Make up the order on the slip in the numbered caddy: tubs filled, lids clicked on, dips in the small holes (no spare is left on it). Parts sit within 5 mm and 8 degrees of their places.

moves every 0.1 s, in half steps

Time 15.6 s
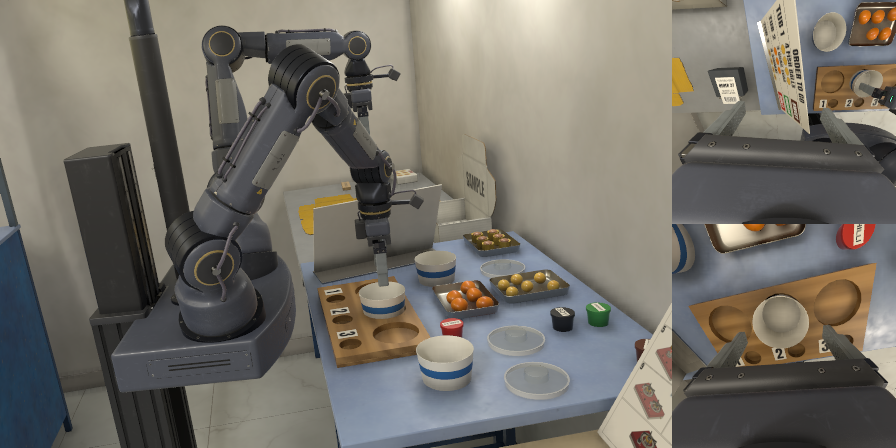C517 R510627574500600500501500400110e484520520 L510572655500600500500500400110e432506647

R522450427
R527484407
R531506399
R533520396
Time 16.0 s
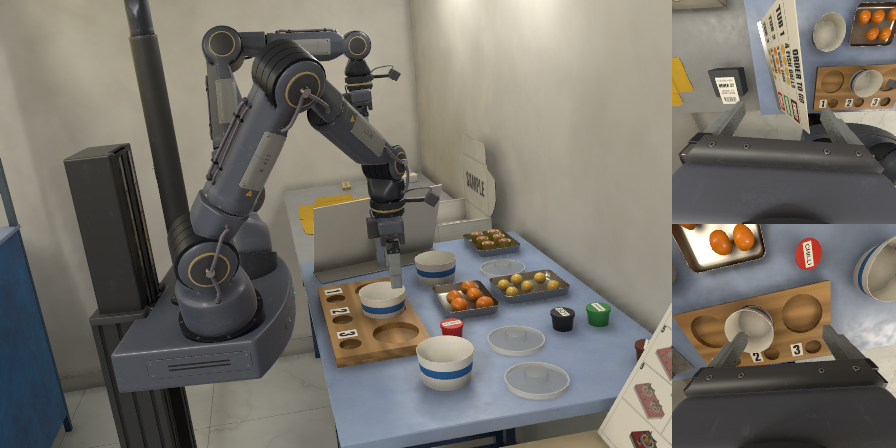C517 R516624555499600500501500400110e479517508 L511572655500600500500500400110e433506647

R532522400e498510444
R533522396e498510444
R532520400
R532518400
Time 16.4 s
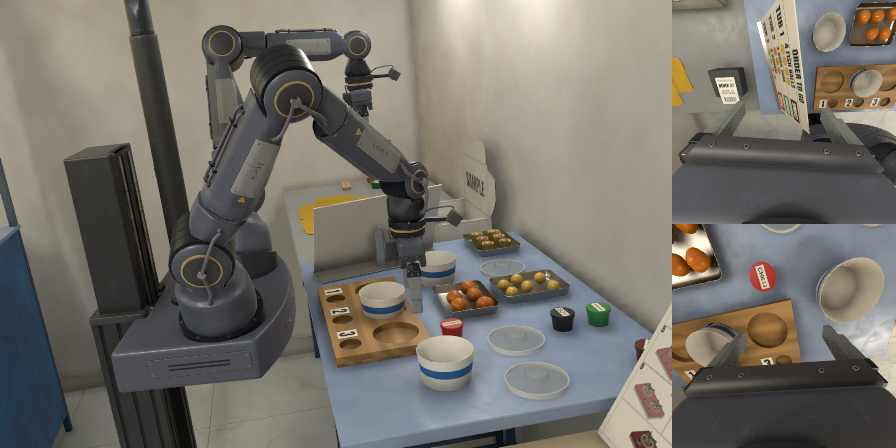C517 R523629535499600500501500400110e479518497 L511572654500600500500500400110e432506647

R533520398
R532520400
R530520403
R525516417
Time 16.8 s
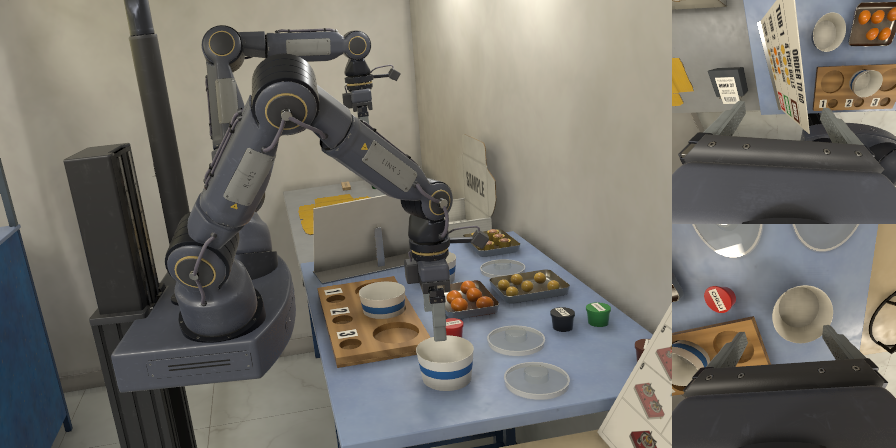C517 R530633515499600500501500400110e479521489 L511572654500600500500500400110e432506647

R519510440
R509504467
hold
hold
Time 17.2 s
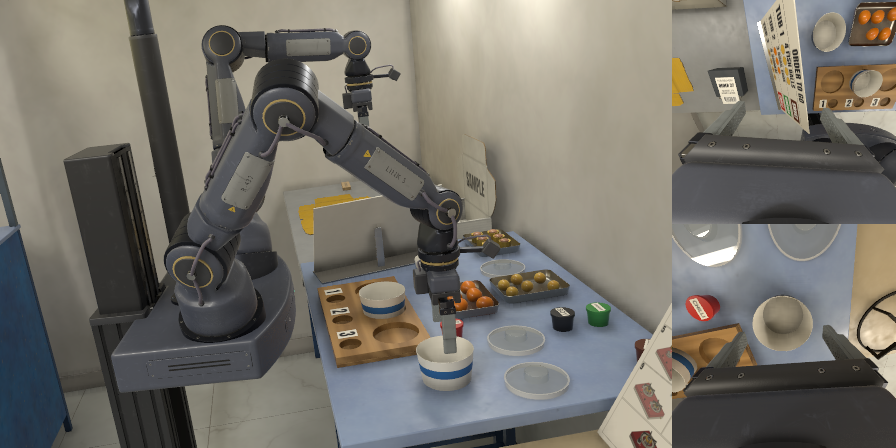C517 R532634508499600500501500400110e479523486 L511572654500600500500500400110e432506647

hold
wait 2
R498498503
hold
hold
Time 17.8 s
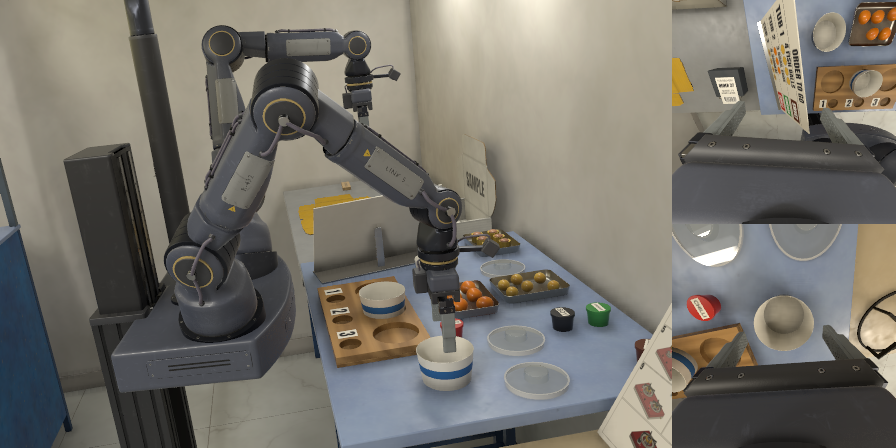C517 R532634509499600500501500400110e479523486 L511572654500600500500500400110e432506647

hold
R498520499501502498500
R498540499
R498548499
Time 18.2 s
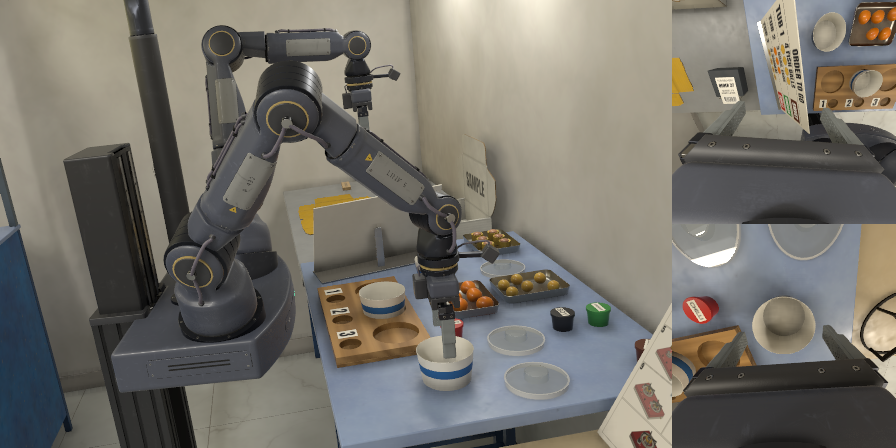C517 R532638509500600500500500400110e481524486 L510572654500600500500500400110e432506647

R500544500
R497538500
R497532500
R497520500
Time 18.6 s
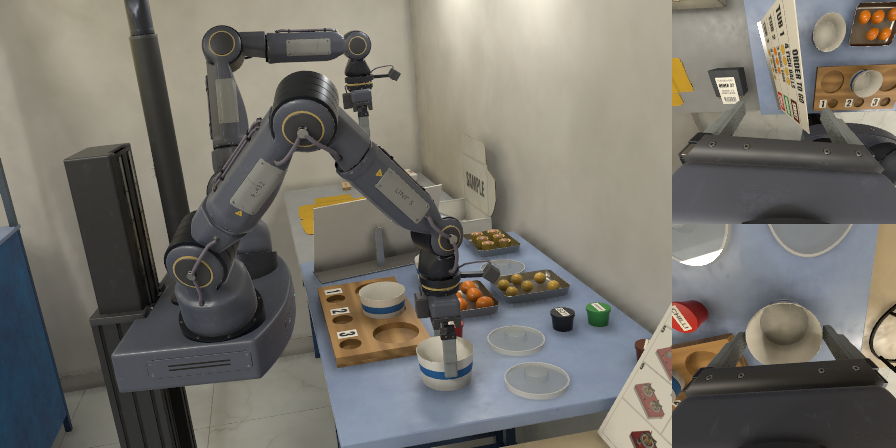C517 R532646509500600500500500400110e486528486 L511572654500600500500500400110e432506647

hold
hold
R500498500500500500481
hold
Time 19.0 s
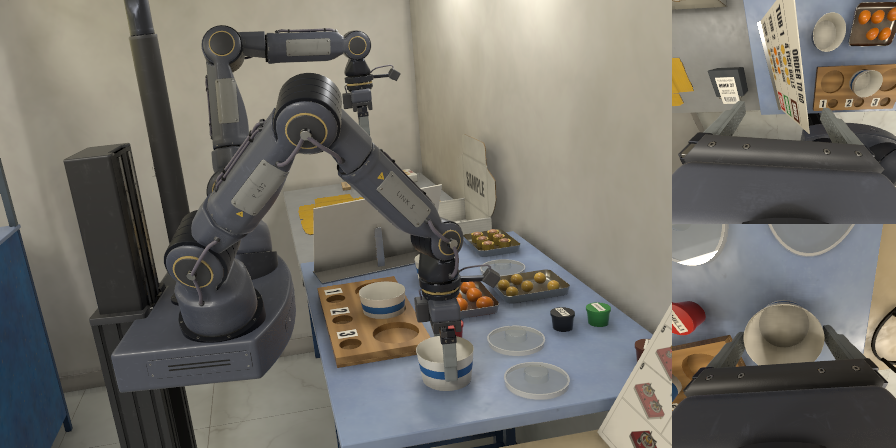C517 R532647509500600500500500400110e486529487 L510572654500600500500500400110e432506647

hold
hold
hold
hold
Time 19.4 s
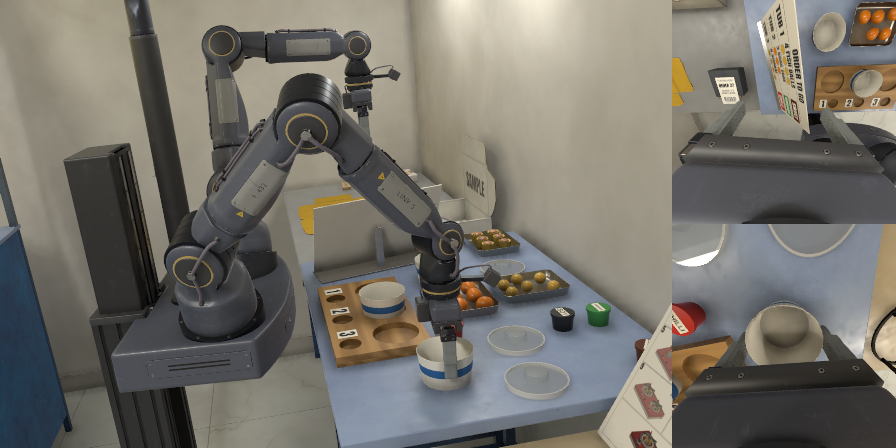C517 R532647509500600500500500400095e486529487 L511572654500600500500500400110e432506647

hold
hold
R493470507500504500500e482486497
R486444520498508499500e466468503
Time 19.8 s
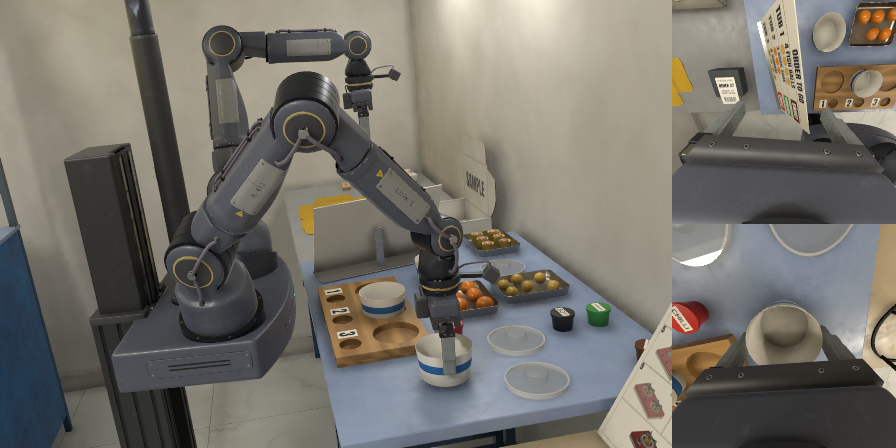C517 R532644510500600500498500400094e485528486 L511572654500600500500500400110e432506647

R471446551498520499500
R456470582500532500500
R450486597500538500500
R449492599500538500500
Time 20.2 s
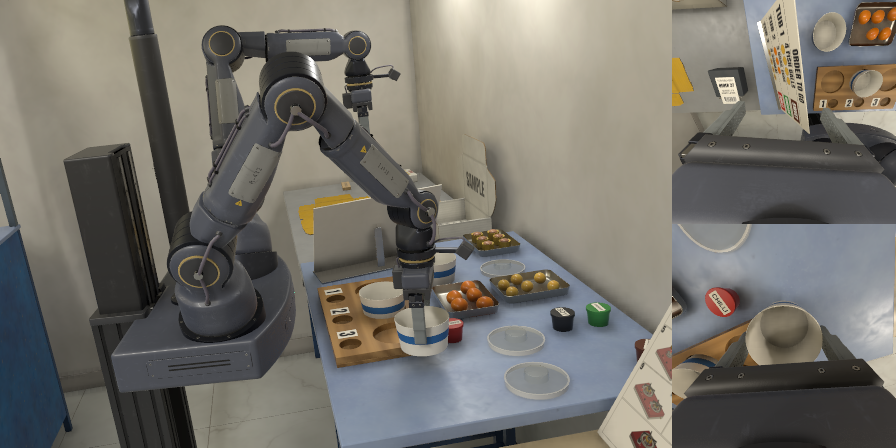C517 R523638526501600500476500403094e481521494 L511572654500600500500500400110e432506647

R449496599500538500500
R450498594502538501500
R457496580502532501500
R466496562500526500500
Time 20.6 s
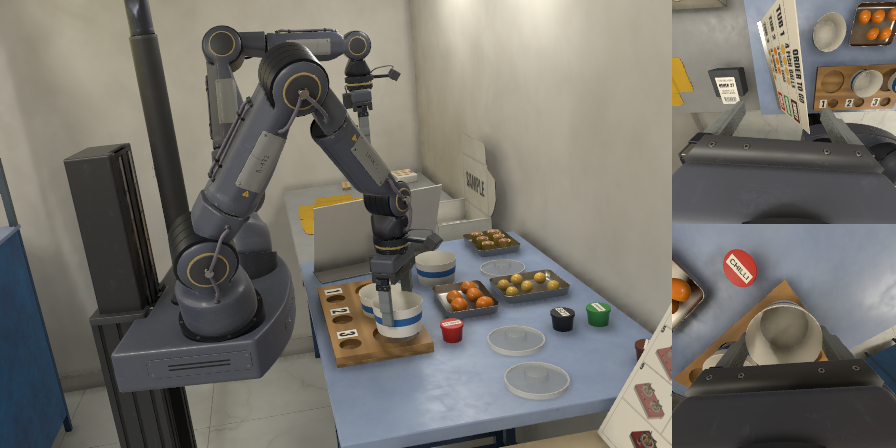C517 R514637544500600500454500411094e481518507 L511572655500600500500500400110e432506647

R481498533500514500500
hold
hold
hold
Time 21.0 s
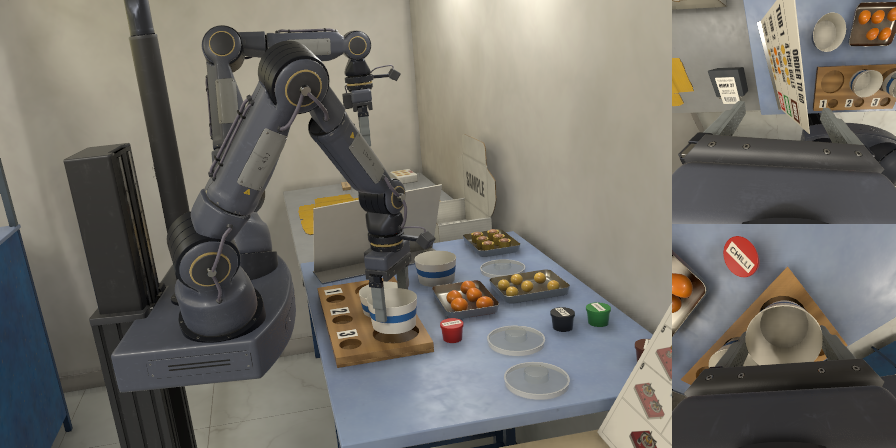C517 R513637547500600499450500413094e481517510 L511572655500600500500500400110e433506647

hold
hold
R499510502501500498500
R499522502503500500500
R497528500
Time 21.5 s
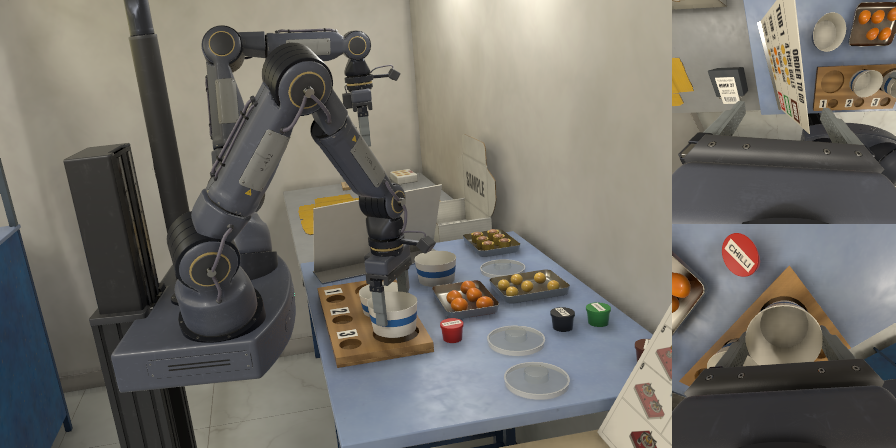C517 R513640547500600501450501413094e482518511 L510572655500600500500500400110e432506647

R498526499
R498524499
R498522499500500500516
R498512499
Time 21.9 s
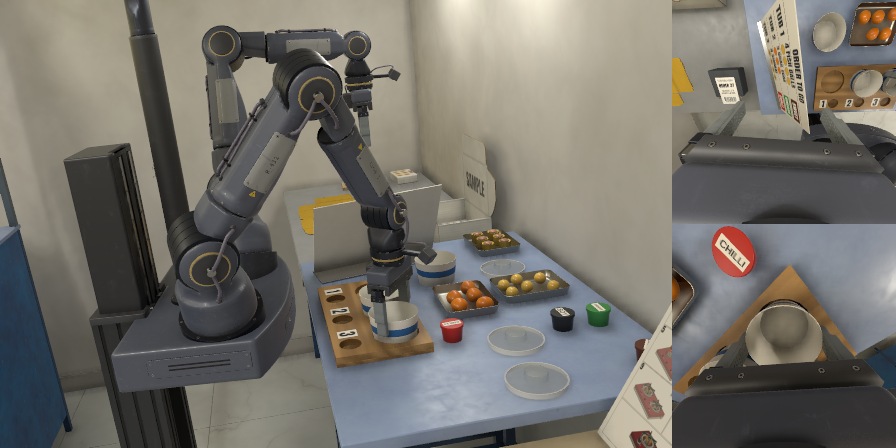C517 R513645547500600501450501413094e486521513 L511572655500600500500500400110e432506647

R498504499
hold
hold
hold
hold
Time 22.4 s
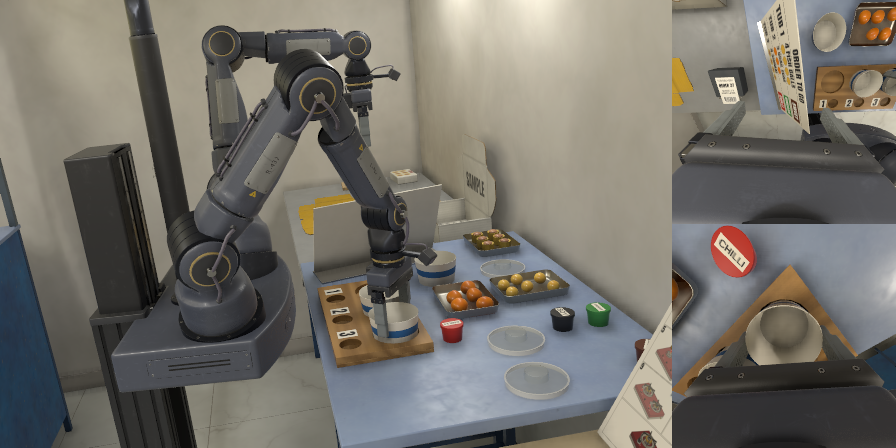C517 R513645547500600501450501413101e486521514 L511572655500600500500500400110e432506647

hold
hold
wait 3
R498466499 L520512475
R498432499498500499500 L544526453
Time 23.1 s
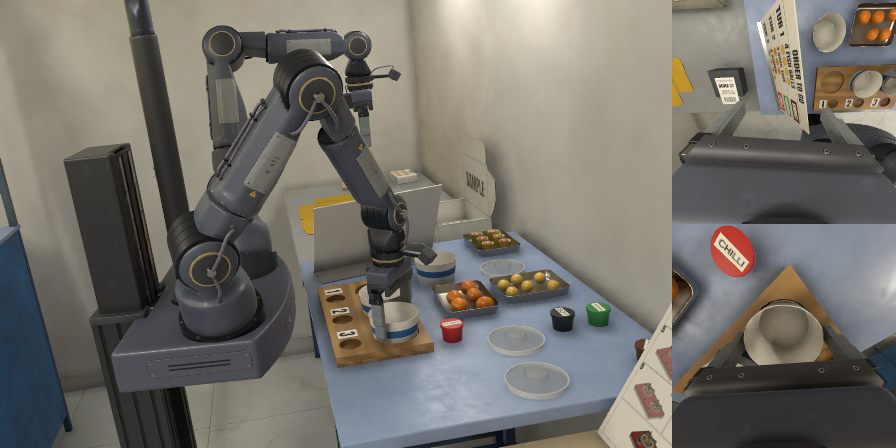C517 R513643547500600501450500413110e485520513 L512573653500600500501500400110e434506647

R503406492e444464458 L561540435
R508404481500500500460 L567546430
R524432449500500500460 L572548426
R537466418500500500460 L572552426
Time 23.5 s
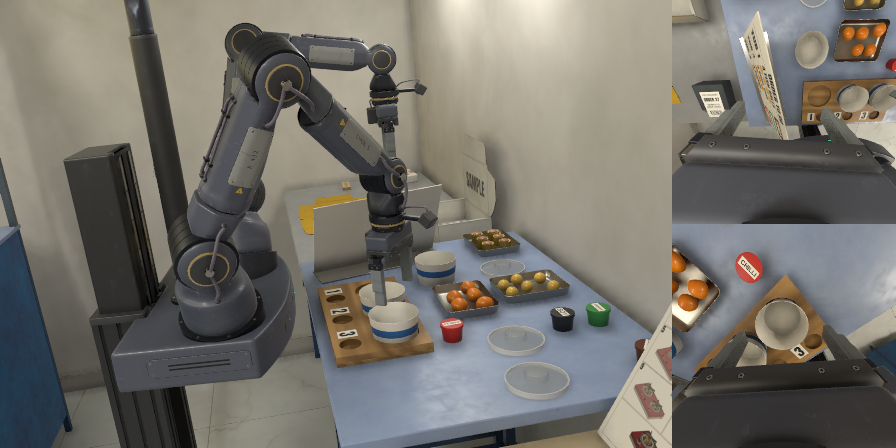C517 R516626543501600500450501413105e474514503 L526582640500600500500500400110e449507642

R547490401500500500460 L565560433
R550494396500500500460 L559572439
R548494399500500500473 L548582451
R546494398 L539594459
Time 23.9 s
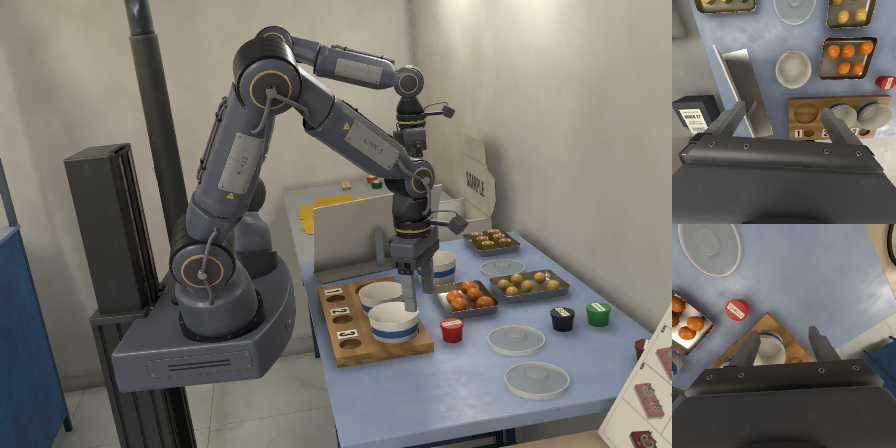C517 R526624523500600501450501413070e472515495 L539596627500600500500500400110e465510636

R548494399 L528604471
R549496397 L520610480
R549496400 L511610488
R545494402 L506606492e558536480
